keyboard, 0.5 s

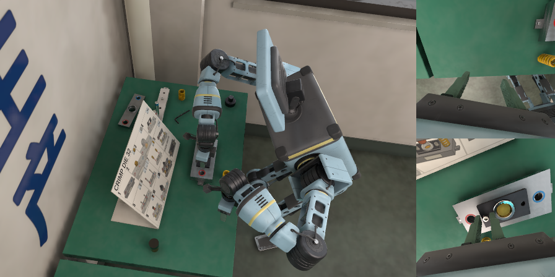R 63 1353 850, 0 100 0, 25 0 97, 19. L 150 1284 601, 1 100 -1, 39 1 92, 70. Base. Camera 2260, 5 81 58, 100 -6 0

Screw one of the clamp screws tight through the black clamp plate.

R> f1 q62
